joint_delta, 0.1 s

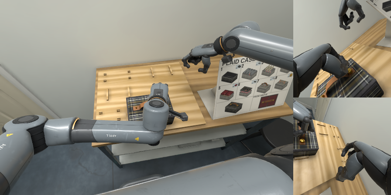R joints 15 92 -22 118 96 -45 -12, 528 -328 212, 0 0 -100, 76 65 0, 21, tips 17 20 108, 26 72 109, 6 44 74, -13 40 66. L joints 53 21 -88 112 -6 -80 93, 447 -160 149, 30 -16 -94, -90 28 -34, 0, tips 35 -49 87, 22 -28 113, 6 -44 75, -13 -40 67. Torso joints 708. Base. Head -13 55. Camera 121 -16 652, 56 -13 -82, -22 -98 0

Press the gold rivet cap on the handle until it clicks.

R500500500500500500500501t500500500i500500500m500500500r500500499 L497498497493491501505500t495507495i502481510m500500500r500500500 B500500500 E500500
